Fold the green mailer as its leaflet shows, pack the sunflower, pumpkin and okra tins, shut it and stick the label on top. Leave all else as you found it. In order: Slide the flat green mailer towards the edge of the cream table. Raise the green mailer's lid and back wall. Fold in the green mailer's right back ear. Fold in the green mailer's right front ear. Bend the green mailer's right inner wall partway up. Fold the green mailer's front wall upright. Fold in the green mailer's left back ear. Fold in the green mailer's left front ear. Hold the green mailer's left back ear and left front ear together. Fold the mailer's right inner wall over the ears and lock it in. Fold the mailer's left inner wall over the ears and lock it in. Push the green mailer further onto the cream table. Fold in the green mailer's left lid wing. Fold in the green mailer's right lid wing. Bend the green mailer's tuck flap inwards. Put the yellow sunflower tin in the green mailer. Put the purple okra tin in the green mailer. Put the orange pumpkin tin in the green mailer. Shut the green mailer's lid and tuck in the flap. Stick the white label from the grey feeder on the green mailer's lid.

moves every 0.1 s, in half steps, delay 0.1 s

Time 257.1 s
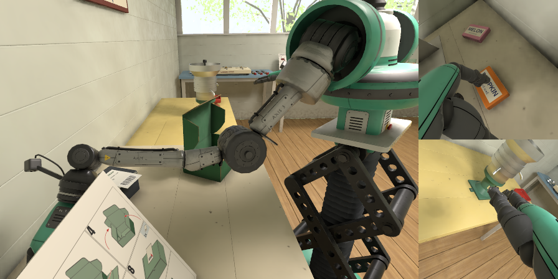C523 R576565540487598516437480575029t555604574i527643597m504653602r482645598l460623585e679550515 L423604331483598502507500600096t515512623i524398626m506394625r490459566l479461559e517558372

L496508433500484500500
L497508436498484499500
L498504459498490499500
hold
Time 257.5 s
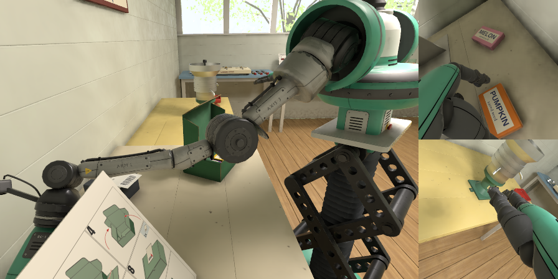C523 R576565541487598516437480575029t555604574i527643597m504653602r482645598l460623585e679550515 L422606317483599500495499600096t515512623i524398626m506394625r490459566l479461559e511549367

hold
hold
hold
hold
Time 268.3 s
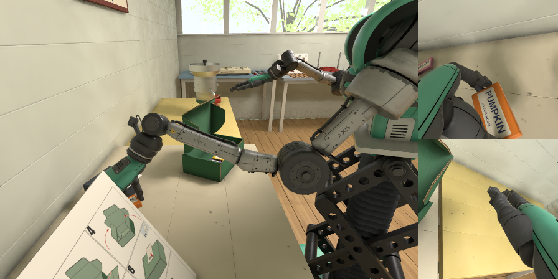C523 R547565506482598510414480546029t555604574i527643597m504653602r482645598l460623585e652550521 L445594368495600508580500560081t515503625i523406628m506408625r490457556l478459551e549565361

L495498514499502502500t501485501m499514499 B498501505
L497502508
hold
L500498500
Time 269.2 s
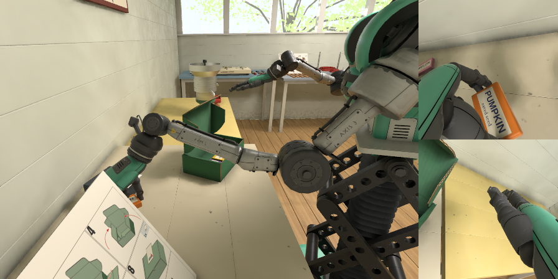C523 R546565504482598509413480545029t555604574i527643597m504653602r482645598l460623585e651550521 L445594368494600507580500560080t516503624i523406627m506408625r490457556l478459551e549564361

L562494547497530500500
L578494559497538500500
L579492557496538499500
L578494556497538498500
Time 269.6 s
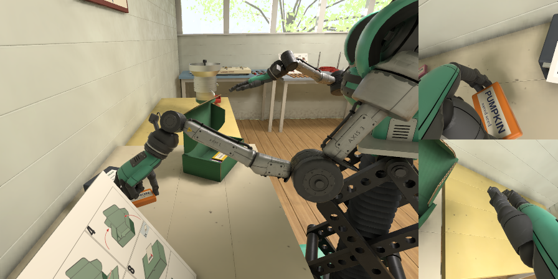C523 R546565504482598509413480545029t555604574i527643597m504653602r482645598l460623585e651550521 L455593376495600506589502545080t515503624i523407627m506408625r490457556l478459551e558570359

L575494557497538498500
L574494558497538498500
L577494558497538498500
L578494559498538499500
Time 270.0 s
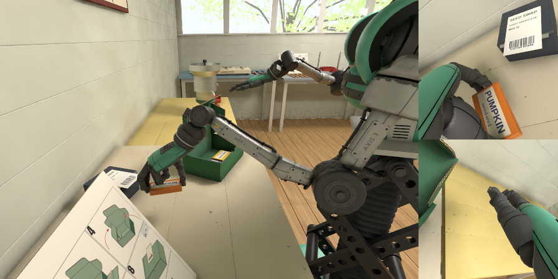C523 R546565504482598509413480545029t555604574i527643597m504653602r482645598l460623585e651550521 L471592388497600504598502519080t515503624i523407627m506408625r490457556l478459551e568575356

L578494559498538499500e535508479
L577494558497538498500
L575494557497538498500
L574494561497538498500
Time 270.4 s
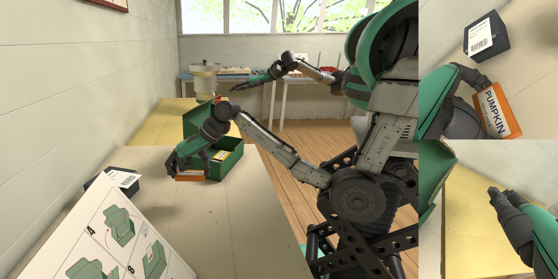C523 R546565504482598509413480545029t555604574i527643597m504653602r482645598l460623585e651550521 L488590400499600502600502491080t515503624i523407627m507408625r490457556l478459551e576577352

L574496566498538499500
L569496572498536499500
L564496579498536499500
L558498587501534498500
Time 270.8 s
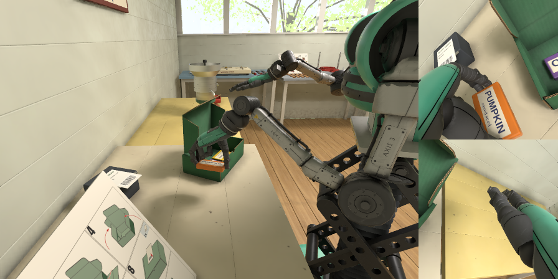C523 R546565504482598509413480545029t555604574i527643597m504653602r482645598l460623585e651550521 L503590414499600500594501465080t515503624i523407627m507408625r490457556l478459551e581578351

L554498593504530498500t500485502e482498519
L541498597509522494500e468496524
L527500599514514491500e461492531
L518498602519506487500e449486530
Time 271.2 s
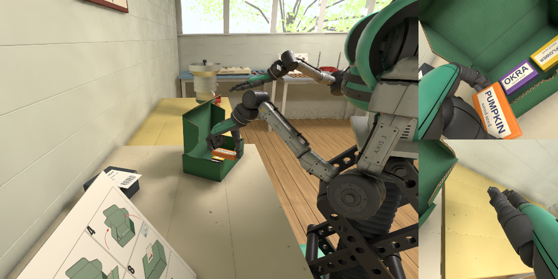C523 R546565504482598509413480545029t555604574i527643597m504653602r482645598l460623585e651550521 L514589433501600502584500445080t515503625i523407627m507409625r490457556l478459551e577578355

L506498601518504488500e445482532
L479502591513502492500e436476538
L457504580509500494500e433470541
L463504547e454476526
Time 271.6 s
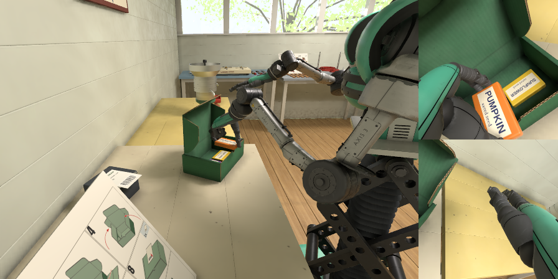C523 R546565504482598510413480545029t555604574i527643597m504653602r482645598l460623585e651550521 L516590454509599512581500442080t515503625i523407627m507409625r490457556l478459551e566574363

L483500517
hold
hold
hold
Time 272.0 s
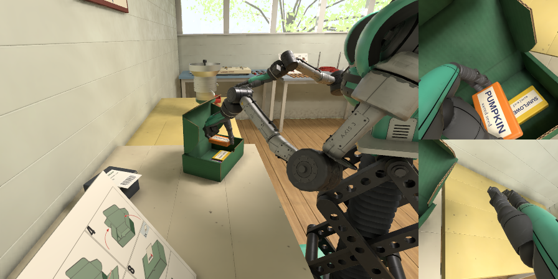C523 R546565504482598509413480545029t555604574i527643597m504653602r482645598l460623585e651550521 L511590461510598514581500442080t515503625i523407627m507409625r490457556l478459551e560571366

L498500499
L497502498
hold
L498500499
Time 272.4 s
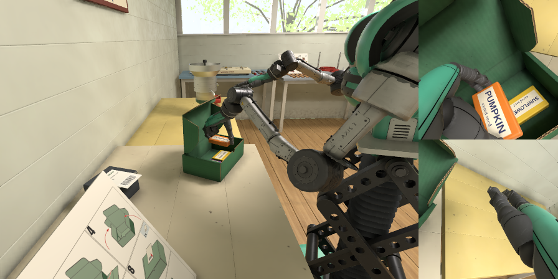C523 R546565504482598509413480545029t555604574i527643597m504653602r482645598l460623585e651550521 L511590460510598514582500442080t515503625i523407627m507409625r490457556l478459551e560571366

hold
hold
hold
L488532506
L476564512e494498501
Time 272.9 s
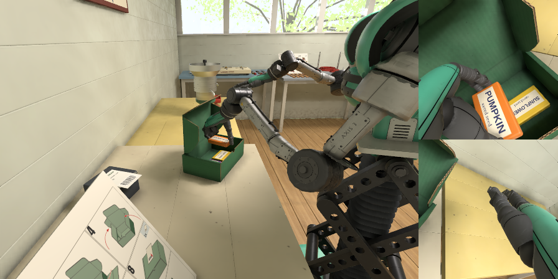C523 R546565504482598509413480545029t555604574i527643597m504653602r482645598l460623585e651550521 L510591460510598515582500442080t515503625i523407627m507409625r490457556l478459551e560571366

L479576509e490496493
L488568503e494496488
L498554499
L503538500
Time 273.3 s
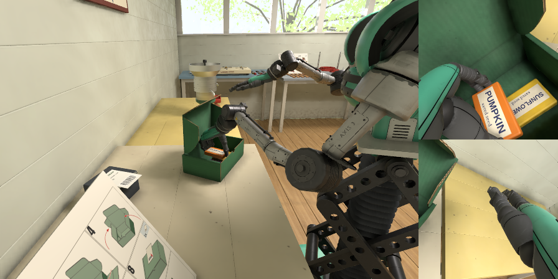C523 R546565504482598509413480545029t555604574i527643597m504653602r482645598l460623585e651550521 L507606462510598514581500442080t515503625i523407627m507409625r490457556l478459551e559570365

L501520498
hold
hold
hold
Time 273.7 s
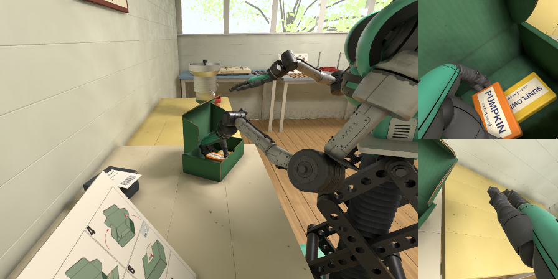C523 R546565504482598509413480545029t555604574i527643597m504653602r482645598l460623585e651550521 L507610462510598514582500442080t515503625i523407627m507409625r490457556l478459551e560571365

hold
hold
L502498501
hold
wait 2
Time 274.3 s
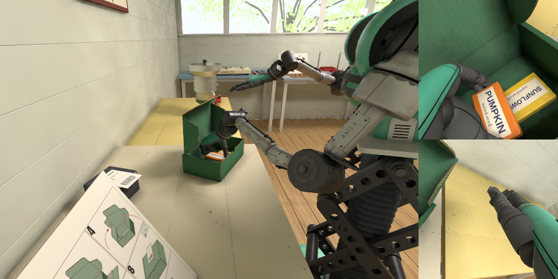C523 R546565504482598509413480545029t555604574i527643597m504653602r482645598l460623585e651550521 L507610462510598514582500442080t515503625i523407627m507409625r490457556l478459551e560571365

Rt503498501i499499502
Rt519481512i498492510m500494506r500498502l500500501
Rt522452530i497482517m500481515r502490510l502497504
Rt500424545i495468524m500466520r503482515l505494507
Rt456410540i496475517m500467516r504472518l509488512
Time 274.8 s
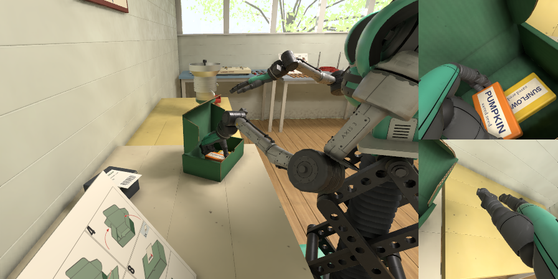C523 R546565504482598509413480545039t572586586i525635606m504646609r483642601l460623586e651550521 L507610462510598514582500442080t515503625i523407627m507409625r490457556l478459551e560571365

Rt445429521m500473508r503480512l509487512
Ri499491504r502484507l506490508
Rt482481497r501489504l503496503
Rt493492498l502496503
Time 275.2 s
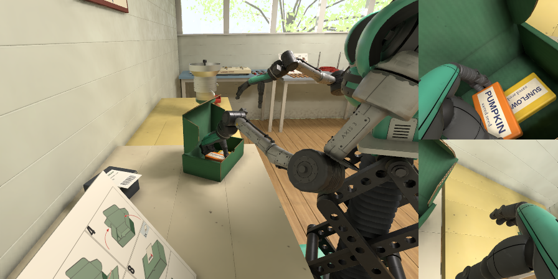C523 R546565504482598509413480545096t526495625i521609623m504609625r487615619l470608599e651550521 L507610462510598514582500442080t515503625i523407627m507409625r490457556l478459551e560571365

Rt493497499
Lt500493501m500507500
Lt501500500i500501500m500501500
Lt500501500i500499500m500499500
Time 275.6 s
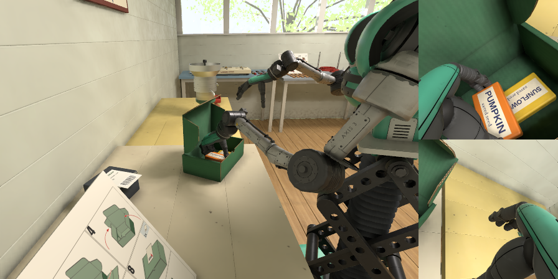C523 R546565504482598509413480545096t516488623i521606624m504607625r487607622l472605602e651550521 L507610462510598514582500442081t515504625i523407627m507408626r490457556l478459551e560571365

Lt500501500i500498500m500498500
Lt499501500i500497500m500498500
Lt500502500i500497500m500497500
Lt500504500i500494499m500491500r500502504l500500502
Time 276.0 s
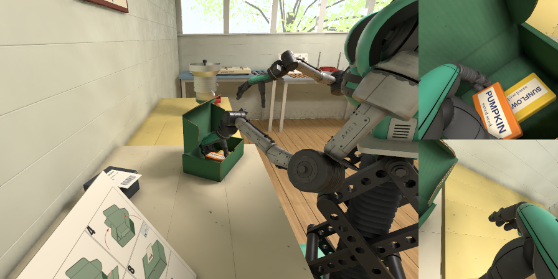C523 R546565504482598509413480545096t515488623i521606624m504607625r487607622l472604602e651550521 L507610462510598514582500442085t516506624i523404627m507406626r490457556l478459551e560571365

Li500494499m500491500r500501503l500501503
Lr500502507l501502506
Lr500501504
L501498498i501498500r500500504l500500503
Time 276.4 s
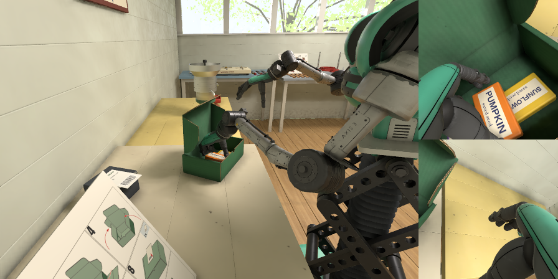C523 R546565504482598509413480545096t515488623i521606624m504607625r487607622l472604602e651550521 L507609462510598514582500442096t515510624i523399626m507397626r490458560l478460554e560571365

Lr500500502l500500502
L500498500r500500502l500500502
hold
L503476500r500500502
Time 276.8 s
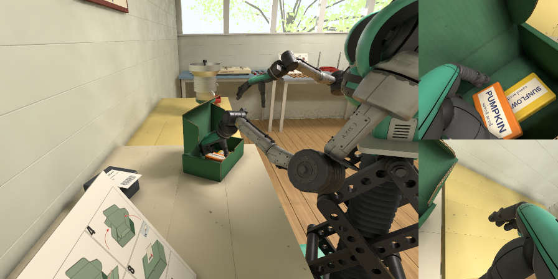C523 R546565504482598509413480545096t515488623i521606624m504607625r487607622l472604602e651550521 L507609462510598514582500442096t516510624i524398626m507397626r490459564l478461558e560571365

L507440497r500501501
L515416489i500498499r500501501
L532418473
L544440453497502500500l500500501
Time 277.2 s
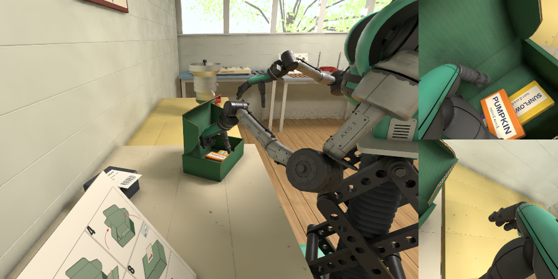C523 R546565504482598509413480545096t515488623i521606624m504607625r487607622l472604602e651550521 L509599461510598515582500442096t516510624i524399626m507397626r490460566l478461559e558570364

L543466430493502503500
R492488494498498496500 L527486411490502507500
R475466484495492489500 L505494397485504511500
R462450477493488483500 L487498399482508512500
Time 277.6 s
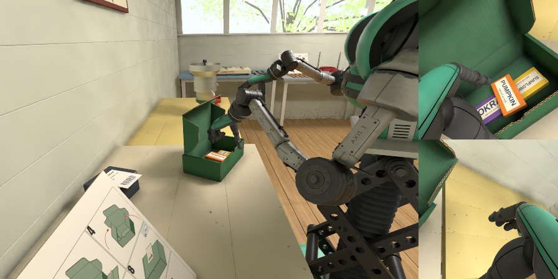C523 R546564504483598509413481545096t515488623i521606624m504607625r487607622l472604602e649550521 L516590447507599511581501442095t516510624i524401626m507397626r490460566l478461560e561571352

R457446474492488480500 L477498409486516509500e491470417
R456450473491488481500 L473496428494524508500
R457454471493490485500 L471494447500532507500
R456464468494494488500 L472492460504538505500
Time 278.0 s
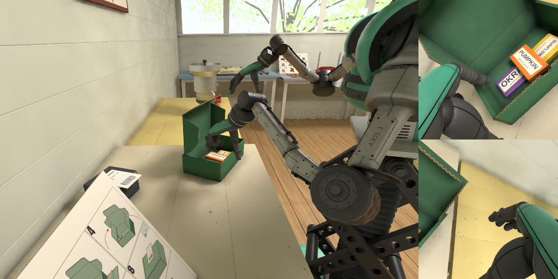C523 R537554499496600502408495538096t515488623i521606624m504607625r487607622l472604602e629550520 L512589428499600502574502433095t516510624i524401626m507397626r490460566l478461560e560566335

R454474464497498490500 L470492463505538504500
R448486462499500494500 L469490465505538504500
R446494459498504499500 L469492468506538502500
R444500457499506502500 L472496474508538503500
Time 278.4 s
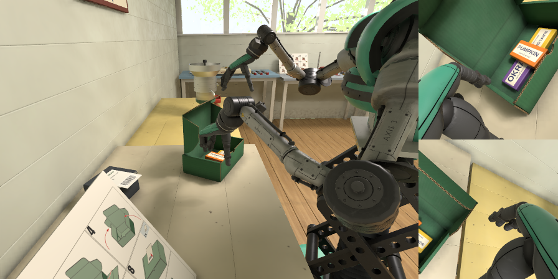C523 R528548491503600499407503536096t515488623i521606624m504607625r487607622l472604602e611547515 L506588421497600505553506415095t516510624i524401626m507397626r490460566l478461560e558557324

R446502456500506503500 L477500481510538503500
R446504456502506501500 L479504488513538502500
R444504457502506501500 L482510494514536501500
R444504457500506503500 L484514498516536499500
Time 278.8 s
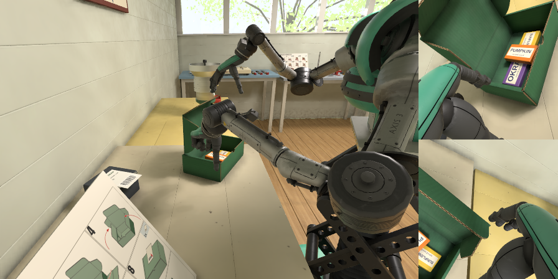C523 R516548482503600499408503540096t515488623i521606624m504607625r487607622l472604602e599546508 L501588416498599513527513405095t516510624i524401626m507397626r490460566l478461560e556552320

R444502457500508503500 L484514501516538499500
R449504458 L486514499514538501500
R452508460499506502500e465474477 L486512499514536501500
R462516467e476470495 L484514501513536499500
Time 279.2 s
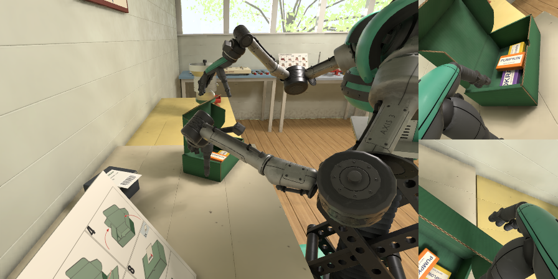C523 R504549473502600500410502544096t515488623i521606624m504607625r487607622l472604602e590543500 L497591417503597524501524403095t516510624i524401626m507397626r490460566l478461560e553554325

R477524481e489476505 L484514501513538499500
R488536489500502500500e501494506 L484514501513538499500
R495540494e506506502 L484512501514536501500
R499542492 L488516503513532499500
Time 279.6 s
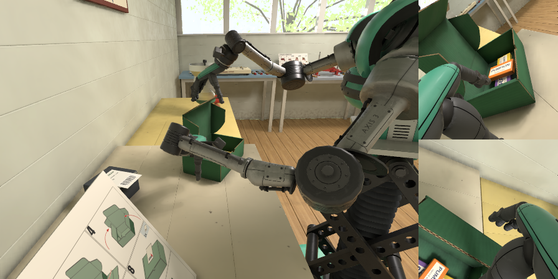C523 R498554468502600499411502546096t515488623i521606624m504607625r487607622l472604602e586538499 L494593417511594531476533409095t516510624i524401626m507397626r490460566l478461560e548556334

R499540492 L493518507510528500500
R497532493 L499524512507518500500
R500516497 L505530516
L506532512
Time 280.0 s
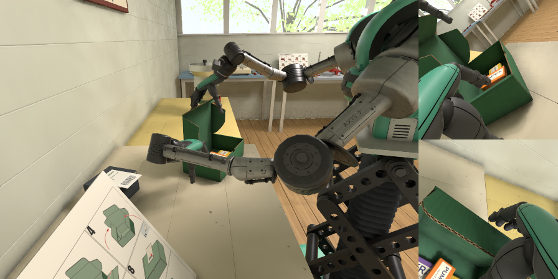C523 R498563466502600499411502546096t515488623i521606624m504607625r487607622l472604602e588541498 L493597419519591536458541419095t516510624i524401626m507397626r490460566l478461560e543555345

L504528505
L501526498
R500500500 L500530497i500496499
L501532498i500496499
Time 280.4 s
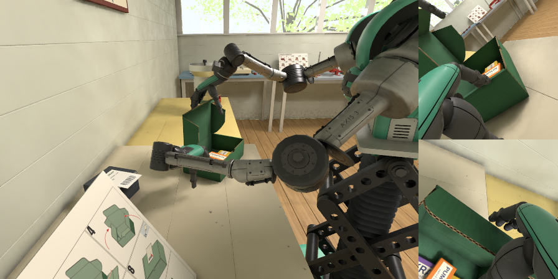C523 R498563466502600499411502546096t515488623i521606624m504607625r487607622l472604602e588541498 L493602420519591538458542419096t516510624i524399626m507394625r490460566l478461560e543556347

Lm499505501
Lm499508502
Li500503501m499510502
Li500504502m499511503
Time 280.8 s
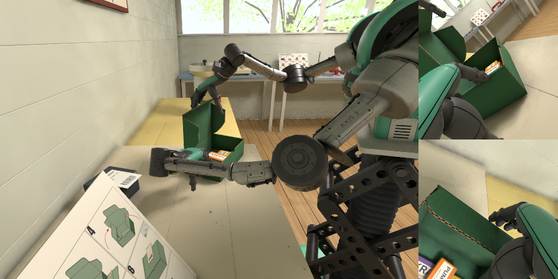C523 R498563466502600499411502546096t515488623i521606624m504607625r487607622l472604602e588541498 L493604419519590540459544421096t516510624i524393624m507389623r490460566l478461560e543556348

Li500505502m499513503
Li500506502m499514503
R500498503 Lm499514503
Li500505502m499515503
Li500506502m499516503
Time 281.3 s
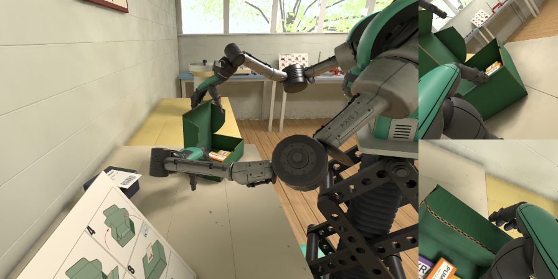C523 R498563466502600499411502546096t515488623i521606624m504607625r487607622l472604602e588541498 L493604420520589541459545421096t515510624i524394624m506391624r490460566l478461560e543556348

Lm499516503
Lm499517502
R499500502 Lm499517502
R517506490498500499500 L502524501m499518502
R538514478495500494500 Li501505501m499519502
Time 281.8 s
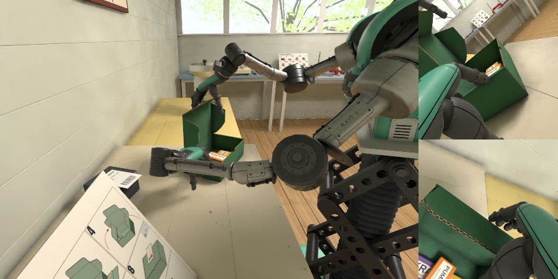C523 R499563466502600499411502546096t515488623i521606624m504607625r487607622l472604602e588541498 L493603420520589541458545421096t516510624i523396625m506393624r490460566l478461560e543557348

R552520473492500487500
R553522471491498481500 L502524501488500503500m499520502
R545528476489498475500
R533534482486500472500 Lm499521503
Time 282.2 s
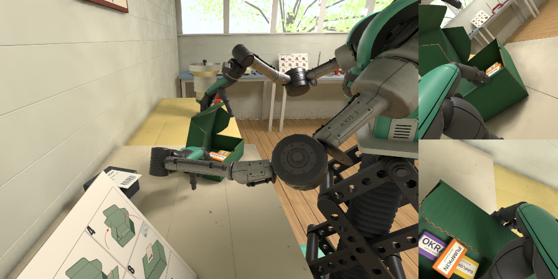C523 R509566461509599495412511546096t515488623i521607624m504607625r487607622l472604602e591545499 L493603420520589541458545421096t516510624i524396625m506393624r490460566l478461560e543556349

R517538490488500476500m500498501
R502544497493500483500i501497501
R490544503i501495502m500496501 Lm498522502
R483544507500500500500m500496501 Li500504502m498523502
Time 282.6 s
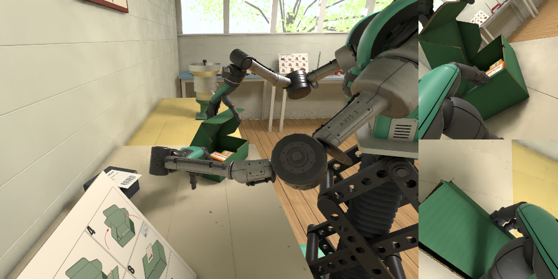C523 R514572458523596488414527544096t515486622i521609623m504609625r487607622l472604602e591548497 L493603420520589540458545421096t516510624i524397625m507393625r490460566l478461560e543556349

R481546509505500511500i501494502m500495501e513510509
R484548508508500516500t500506502 Lm499524501
R483546510508500513500t500507502i501493502
R480542510504500505500t500508502i500494502m500496501 Lm499525501
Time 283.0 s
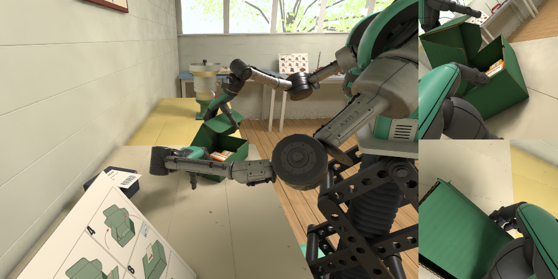C523 R511580459516598492413518545096t515484621i521607624m504607625r487607622l472604602e594550498 L493603420520589540458545421096t516510624i523397625m506394625r490460566l478461560e543557349

R481530509502500501500t501507502
R489518505
Lm499525500
Lm499526500
